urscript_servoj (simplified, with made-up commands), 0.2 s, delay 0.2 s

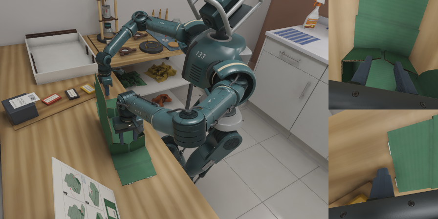R joints 96 38 -120 86 98 -65 33, 508 -224 850, 0 1 -100, -21 98 1, 0. L joints 99 46 -112 111 90 -72 -15, 422 188 901, 2 -1 -100, 98 20 1, 44. Torso joints 389. Base. Camera 453 849 1614, -20 -75 -64, -98 19 7
right: servoj([1.6834, 0.6573, -2.0914, 1.5042, 1.7120, -1.1286, 0.5743])
right: rq_move(255)
left: servoj([1.7278, 0.8102, -1.9509, 1.9445, 1.5706, -1.2643, -0.2546])
left: rq_move(153)
set_torso([0.389])
set_base([0.000, 0.000, 0.0000])

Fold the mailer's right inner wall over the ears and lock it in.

right: servoj([1.6533, 0.6199, -2.1048, 1.4914, 1.6954, -1.0919, 0.6060])
left: servoj([1.7153, 0.7976, -1.9872, 1.9210, 1.5635, -1.2348, -0.2648])
left: rq_move(154)
set_torso([0.387])
set_base([0.000, 0.000, 0.0001])
